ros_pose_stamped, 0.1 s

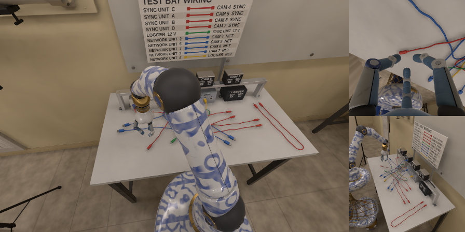R 448 221 904, -15 2 -99, 6 -100 -3, 32, tips 0 -24 147, 21 12 147, -21 12 147. Base. Head -8 50. Camera 17 141 1524, 64 -9 -77, -14 -99 0
pose: {position: {x: 0.4479, y: 0.2213, z: 0.9036}, orientation: {x: -0.997, y: -0.030, z: 0.075, w: 0.013}}
gripper: {position: 0.0318}
thumb: {thumb_x: 0.0000, thumb_y: -0.0237, thumb_z: 0.1468}
index: {index_x: 0.0210, index_y: 0.0117, index_z: 0.1468}
middle: {middle_x: -0.0207, middle_y: 0.0118, middle_z: 0.1465}
base: {forward: 0.0000, left: 0.0000, turn_left: 0.000}
head: {pan: -0.140, tilt: 0.872}

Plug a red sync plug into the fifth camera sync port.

pose: {position: {x: 0.4320, y: 0.2141, z: 0.9003}, orientation: {x: -0.991, y: 0.109, z: 0.069, w: 0.023}}
gripper: {position: 0.0319}
thumb: {thumb_x: 0.0000, thumb_y: -0.0238, thumb_z: 0.1468}
index: {index_x: 0.0212, index_y: 0.0116, index_z: 0.1468}
middle: {middle_x: -0.0204, middle_y: 0.0117, middle_z: 0.1464}
